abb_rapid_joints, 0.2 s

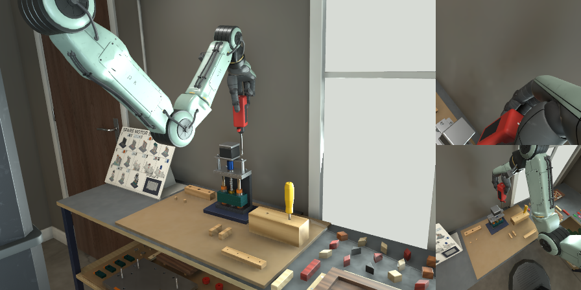R joints -5 36 103 10 -103 -13, 707 106 436, 0 -2 -100, 92 39 0, 36, tips 19 27 148, 31 82 150, 8 83 150, -14 52 68. Torso joints 825. Base. Camera -233 -786 641, 66 71 -26, 72 -69 -6
MoveAbsJ [-4.9,36.1,103.0,10.1,-103.3,-12.6], vmax, fine, tool0;
g_MoveTo 35.8;
Set_thumb [19.3,27.2,148.3];
Set_index [30.7,81.7,149.8];
Set_middle [8.4,82.6,149.8];
Set_ring [-13.5,51.6,67.5];
Set_torso [825.4];
Set_base [0.0,0.0,0.0];

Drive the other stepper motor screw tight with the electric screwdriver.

MoveAbsJ [-5.0,35.9,103.1,9.7,-103.5,-12.2], vmax, fine, tool0;
g_MoveTo 20.7;
Set_thumb [22.5,58.9,138.5];
Set_index [29.0,65.8,145.0];
Set_middle [7.4,67.6,143.8];
Set_ring [-13.5,51.7,67.5];
